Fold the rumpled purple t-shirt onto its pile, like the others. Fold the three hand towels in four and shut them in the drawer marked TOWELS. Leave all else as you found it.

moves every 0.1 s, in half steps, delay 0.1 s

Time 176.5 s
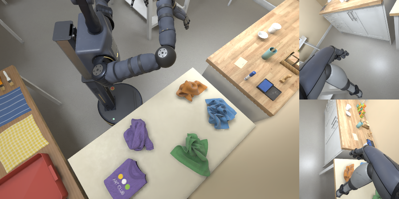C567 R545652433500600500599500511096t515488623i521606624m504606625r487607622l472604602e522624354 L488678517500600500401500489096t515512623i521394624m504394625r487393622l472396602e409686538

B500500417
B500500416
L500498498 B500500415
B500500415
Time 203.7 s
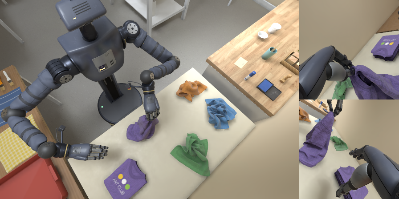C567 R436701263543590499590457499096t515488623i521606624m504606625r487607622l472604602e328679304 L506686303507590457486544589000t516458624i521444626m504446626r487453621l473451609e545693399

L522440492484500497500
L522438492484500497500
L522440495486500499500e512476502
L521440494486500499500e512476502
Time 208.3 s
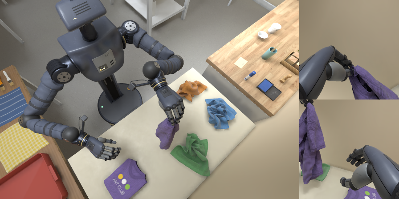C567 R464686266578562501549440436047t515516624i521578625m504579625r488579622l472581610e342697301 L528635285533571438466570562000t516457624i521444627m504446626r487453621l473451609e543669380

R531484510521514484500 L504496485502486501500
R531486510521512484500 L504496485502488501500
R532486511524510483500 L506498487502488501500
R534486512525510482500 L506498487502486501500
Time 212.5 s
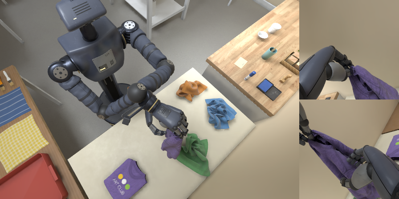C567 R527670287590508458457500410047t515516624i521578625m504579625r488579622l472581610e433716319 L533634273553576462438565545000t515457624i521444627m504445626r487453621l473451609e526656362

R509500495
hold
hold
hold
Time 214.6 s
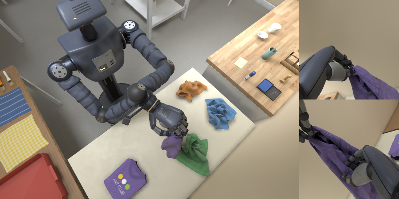C567 R530670285590508457457500410019t515528624i521562626m504562626r488563622l472568610e434711313 L533634273553576462438565545000t515457624i521444627m504445626r487453621l473451609e526656362

Rt500505500i500494500m500495500r500495500l501494500
Rt500505500i500494500m500494500r500495500l501494500
Rt500505500i500494500m500494500r500494500l500494500
Rt500505500i500493499m500494500r500494500l500494500
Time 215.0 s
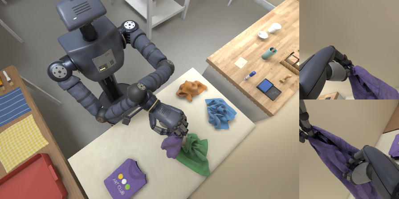C567 R530670285590508457457500410006t515534625i521555626m504556626r488557622l473560610e434711313 L533634273553576462438565545000t515457624i521444627m504445626r487453621l473451609e526656362

Rt500505500i500493499m500494500r500494500l500494500
Rt500506499m500494499r500494500l500494500
Rt500507499l500495499
Rt501518494i499491496m500495497
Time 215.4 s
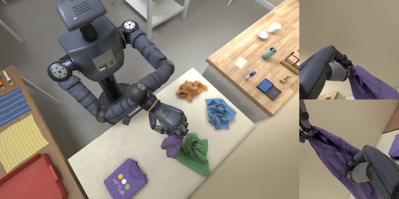C567 R530670285590508457457500410000t515535626i521550626m504550627r487549622l472552610e434711313 L533634273553576462438565545000t515457624i521444627m504445626r487453621l473451609e526656362

Rt503531487i498484493m501492495
Rt505540479i497477489m501489494
Rm501489494
hold
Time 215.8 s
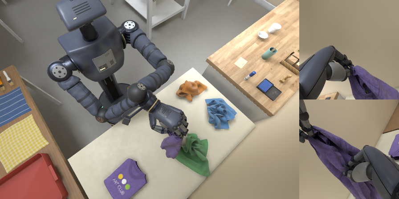C567 R530670285590508457457500410000t515537625i521550626m504549626r488547622l472549609e434711313 L533634273553576462438565545000t515457624i521444627m504445626r487453621l473451609e526656362

hold
R496498499497498503500 L500500503500502500500
R488494496494496508500 L502500504500506500500
R478490492488494511500 L505500507500510500500
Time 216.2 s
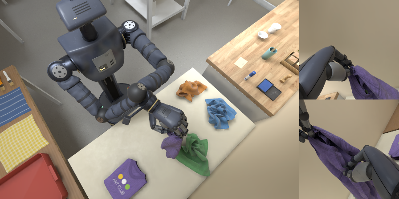C567 R530670285590509457457499410000t516538625i521550626m507549626r488547622l472549609e434711313 L533634273552576462438565545000t515457624i521444627m504445626r487453621l473451609e526656362

R472486490483492515500 L506500508500512500500
R469486487483492517500 L508500509500514500500
R469484487483492517500e460490460 L508500509500516500500
R469484487482490516500e457488457 L510500510500514503500
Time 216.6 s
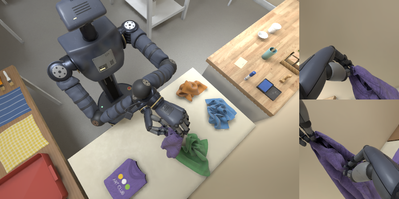C567 R525667282591514461463485408000t516538625i521550626m507549626r488547622l472549609e427711307 L534634274549576458443565550000t515457624i521444627m504445626r487453621l473451609e530658365

R470486489482490516500e458488460 L510502510500514503500
R475488490486492514500 L505500509500512500500
R481490492490494510500 L505500507500510500500
R488494496493498505500 L502500504500506500500
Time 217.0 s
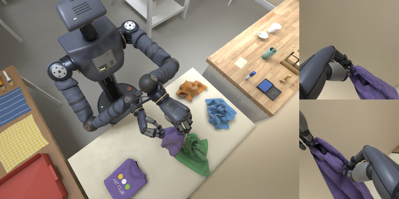C567 R519665280591520465472470409000t516538625i521550626m507549626r488547622l472549609e419708299 L536634276543577453448564556000t516457624i521443627m504445626r487453621l473451609e534661369

L502500501
hold
hold
hold
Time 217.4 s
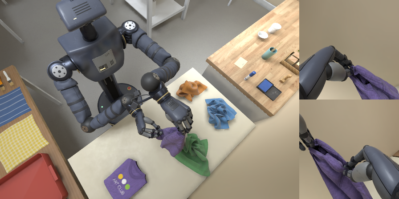C567 R517664280591521465473466410000t516538625i521550626m507549626r488547622l472549609e417708297 L536634276542577452449564558000t516457624i521443627m504445626r487453621l473451609e535662370

hold
hold
hold
hold
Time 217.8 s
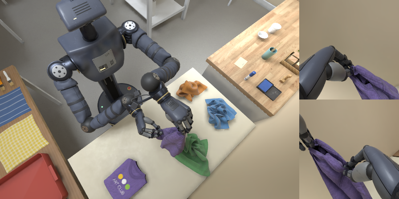C567 R517664280591521465473467410000t516538625i521550626m507549626r488547622l472549609e417708297 L536634276542577452449564557000t516457624i521443627m504445626r487453621l473451609e535662370

hold
hold
hold
hold
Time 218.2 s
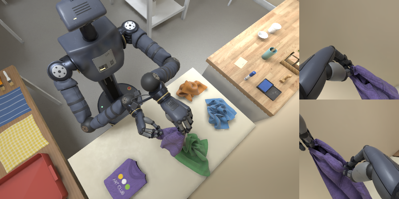C567 R517664280591521465473467410000t516538625i521550626m507549626r488547622l472549609e417708297 L536634276542577452449564557000t516457624i521443627m504445626r487453621l473451609e535662370

hold
hold
hold
hold
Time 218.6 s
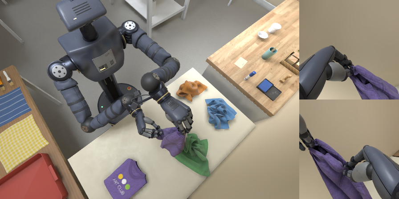C567 R517664280591521465473467410000t516538625i521550626m507549626r488547622l472549609e417708297 L536634276542577452449564557000t516457624i521443627m504445626r487453621l473451609e535662370

hold
hold
hold
hold
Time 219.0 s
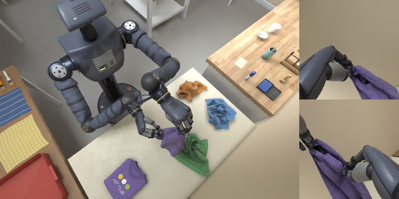C567 R517664280591521465473467410000t516538625i521550626m507549626r488547622l472549609e417708297 L536634276542577452449564557000t516457624i521443627m504445626r487453621l473451609e535662370

hold
hold
hold
hold
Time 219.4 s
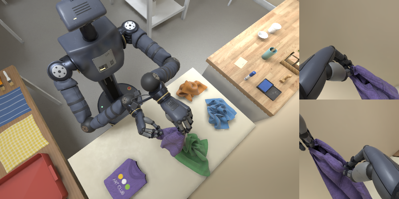C567 R517664280591521465473467410000t516538625i521550626m507549626r488547622l472549609e417708297 L536634276542577452449564557000t516457624i521443627m504445626r487453621l473451609e535662370

hold
hold
hold
hold
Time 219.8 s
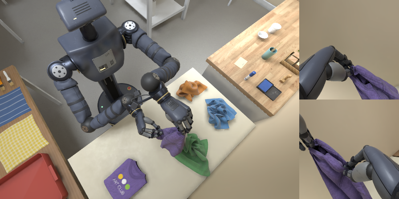C567 R517664280591521465473467410000t516538625i521550626m507549626r488547622l472549609e417708297 L536634276542577452449564557000t516457624i521443627m504445626r487453621l473451609e535662370

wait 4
R496494499495496506500 L502500504500506500500
R493488496490490510500 L504500508500510500500e516506518
R490482497484486513500 L508500512500514500500e523506526
R488478496480486518500 L508500512500518500500
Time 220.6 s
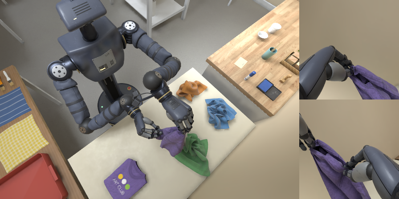C567 R516662279592524469481459411000t516538625i521550626m507549626r488547622l472549609e413705294 L537635278539577449453564561000t516457624i521443627m504445626r487453621l473451609e538663373

R488478496479484519500 L510502513500522500500
R488478496479482516500 L508504512500522500500
R488478496479484516500 L508502512498520499500
R488476496480484518500e463456467 L507502514498520499500
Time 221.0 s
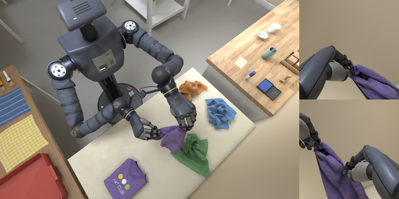C567 R514658278592531475496446416000t516538625i521550626m507549626r488547622l472549609e407700288 L538635280532577444462564567000t516457624i521443627m504445626r487453621l473451609e542665378

R490476497480484518500e463452467 L507502514500520500500
R491476495479484516500 L507502511500520500500
R493478496479482519500 L507502511500520500500
R493478496479482519500 L507504511500520500500
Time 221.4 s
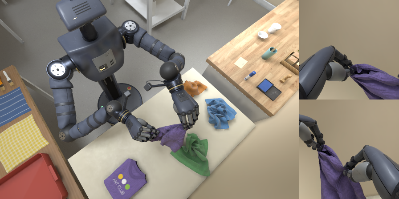C567 R512654278590540480513434426000t516538625i521550626m507549626r488547622l472549609e399691282 L539636282524576440473564571000t515456624i521443627m504445626r487453621l473451609e545668384

R494478498479482516500 L507504511500520500500
R494478498480482515500 L504502511500518500500
R494476498482482516500 L502502510500514500500
R496476499483480515500 L502502510499510502500
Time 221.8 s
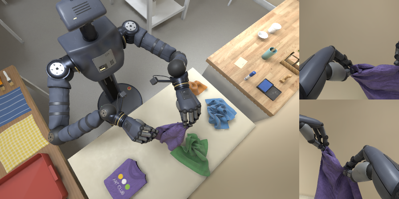C567 R510649277586549485531426440000t516538625i521550626m507549626r488547622l472549609e393681277 L540636284515576437483564575000t516456624i521443627m504445626r487453621l473451609e548670388

R496476499481478513500 L502502510499510502500
R497478497481478513500 L502502510500512500500
R496476499481478513500 L502502510500510500500
R496478499481478513500e474434494 L502504510500510500500
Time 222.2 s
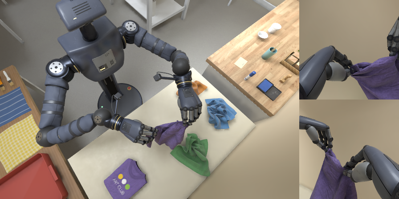C567 R510645277582556491547423457000t516538625i521550626m507549626r488547622l472549609e387670275 L540637286510576436489565575000t516456624i521444627m504445626r487453621l473451609e549671391

R496478499481478513500 L500504510500510500500
R496476499481478513500 L500504510500510500500
R497476497481478513500 L500502510500512500500
R498476499481478513500 L501502508500512500500
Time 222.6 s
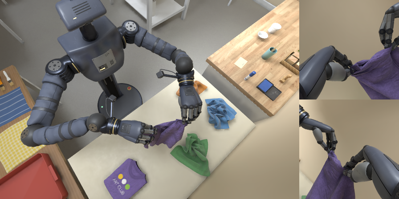C567 R509640277577563496561424477000t516539625i521550626m507550626r488547622l472549609e382656274 L540638288505576435495565576000t516456624i521443627m504446626r487453621l473451609e550672394

R498478499484480513500 L501502508500510500500
R499480502486482511500 L499502507500508500500
R499484502488486508500 L499502504500506500500
R499490502491490508500 L499502504500504500500
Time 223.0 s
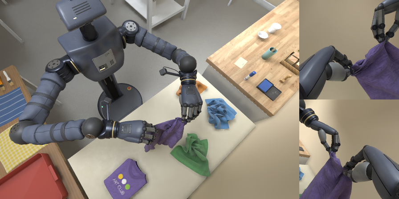C567 R509636277572569499569428494000t516539625i521550626m507550626r488547622l472549609e381644275 L540638290500576435500565576000t516456624i521443627m504446626r487453621l473451609e550673396

R499496502495494503500 L500502503
hold
hold
hold
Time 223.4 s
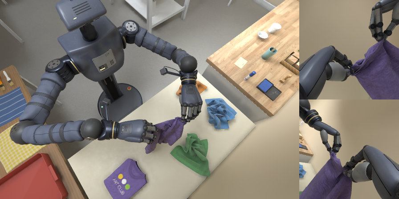C567 R509635277571571499571429499000t516539625i521550626m507550626r488547622l472549609e382643275 L540639290499576435501565576000t516456624i521443627m504446626r487453621l473451609e551673396

hold
R500498500
hold
hold
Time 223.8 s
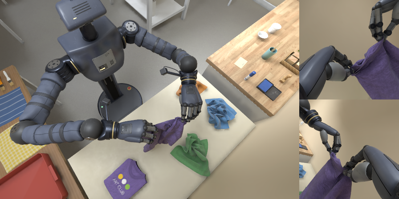C567 R509635277571571499571429499000t516539625i521550626m507550626r488547622l472549609e382643275 L540639290499576435501565576000t516456624i521443627m504446626r487453621l473451609e551673396

hold
hold
hold
hold
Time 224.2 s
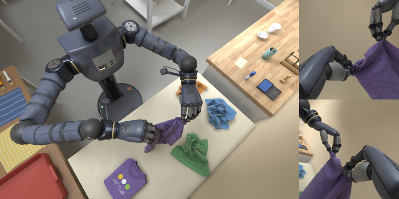C567 R509635277571571499571429499000t516539625i521550626m507550626r488547622l472549609e382643275 L540639290499576435501565576000t516456624i521443627m504446626r487453621l473451609e551673396

hold
hold
hold
hold
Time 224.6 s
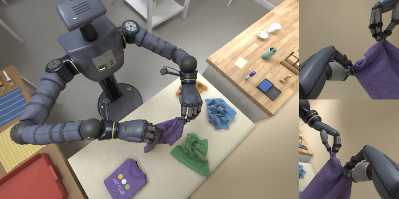C567 R509635277571571499571429499000t516539625i521550626m507550626r488547622l472549609e382643275 L540639290499576435501565576000t516456624i521443627m504446626r487453621l473451609e551673396

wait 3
Lt503476487i499517493m500505496r499494501l498495501
Lt500502498i500497498m500490499r499486502l497485502
Lt499525501i500479500m500482500r500472501l498474501
Lt499531501i500482499m500477500r500478500l501478499
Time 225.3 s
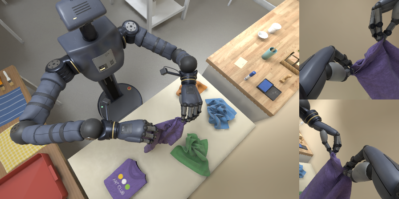C567 R509635277571571499571429499000t516539625i521550626m507550626r488547622l472549609e382643275 L540639290499576435501565576000t516456623i521442626m504444625r487447622l471445611e551673396

Lt499530500i500481499m500483500r501488499
Lt500512500i500492499r501492499l502492498
Lt500503500i500497500m500498500l501494499
Lt500498500
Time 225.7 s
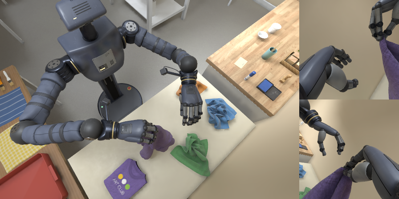C567 R509635277571571499571429499000t516539625i521550626m507550626r488547622l472549609e382643275 L540639290499576435501565576052t515488624i521420625m504421625r487424622l472422610e551673396

hold
Lt500499500
hold
hold
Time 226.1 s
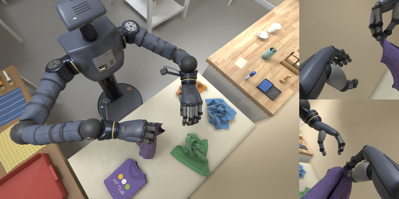C567 R508635277571571499571429499000t516539625i521550626m507550626r488547622l472549609e382643275 L540639290499576435501565576050t515486624i521421626m504421625r488420622l472418609e551673396

hold
hold
R500498500500498500500 L504492514498502499500
R502498501 L507484532494504501500
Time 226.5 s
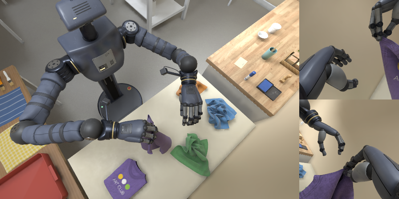C567 R509635277571571499571429499000t516539625i521550626m507550626r488547622l472549609e382643275 L540639290499576435501565576050t515486624i521421626m504421625r488420622l472418609e551673396

R503496503500496500500 L514478550490504502500
R505494504500494500500 L517478561486504504500
R505496504500492500500 L517488555487498513500
R504496501500492500500 L513504544489492522500
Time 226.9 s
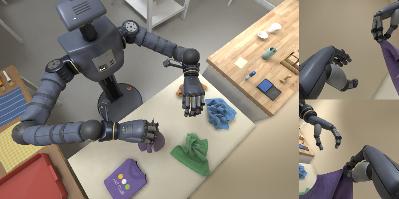C567 R509634277571571501571429501000t516539625i521550626m507550626r488547622l472549609e383644275 L542634299497572430502570572050t515486624i521421626m504421625r488420622l472418609e553675404

R504496498500492500500 L511514534490490525500
R504496498500494500500 L510520532490488525500
R504498501500494500500 L510524532491488526500
R506496502500494500500 L509528530491488526500
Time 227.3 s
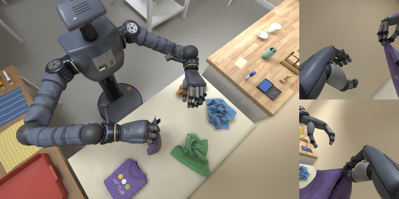C567 R510634277570571505571429505000t516539625i521550626m507550626r488547622l472549609e386646274 L545636307490564424484574565050t515486624i521421626m504421625r488420622l472418609e553683413

R506496502500494500500 L507532526491488526500e490540541
R506498499500492500500 L507534523491488526500
R506498499500492500500 L505536522491488526500
R506496499500494500500e510498500 L504538521491486526500
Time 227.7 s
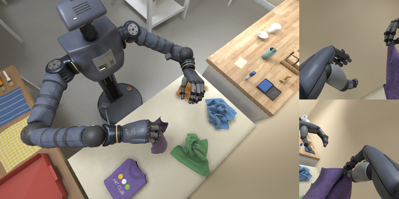C567 R511633278570571509570429509000t516539625i521550626m507550626r488547622l472549609e389648274 L546643313485556419464573558050t515486624i521421626m504421625r488420622l472418609e551692422

R504498501500494500500 L502538517490486525500
R506496502500492500500 L499536514490488525500
R506496499500492500500 L497536510491490526500
R506498499500494500500 L497534510493490528500
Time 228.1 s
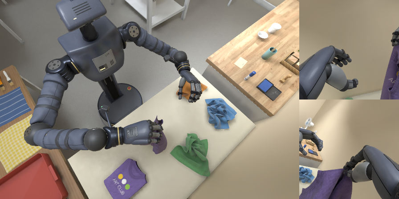C567 R513633278569571513570429512000t515539625i521550626m507550626r488547622l472549609e391649274 L547651317483547413444568548050t515486624i521421626m504421625r488420622l472418609e544704426

R506498499500494500500 L495534509493492528500
R504496501500494500500 L494534508493494528500
R504496501500494500500 L495534506493496531500
R506498502500492500500 L495534506493496531500
